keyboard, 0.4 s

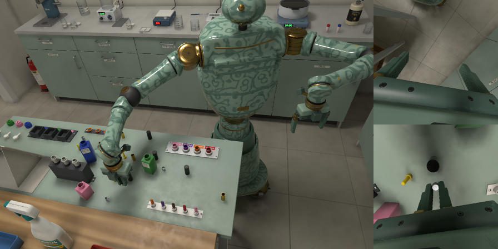R -355 907 623, -1 100 1, 97 1 -24, 14. L 428 819 785, 0 100 0, 99 0 12, 110. Base. Camera 952, -7 69 72, 100 9 0

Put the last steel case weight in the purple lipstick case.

R> d42 r67 w28 x14
